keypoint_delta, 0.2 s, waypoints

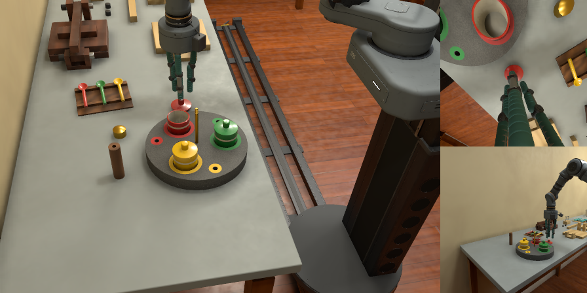R -81 705 985, 1 100 0, -90 1 -43, 31. Base. Camera 1647, 2 68 73, 100 -3 0

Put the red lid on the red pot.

R499508499498501501498500501
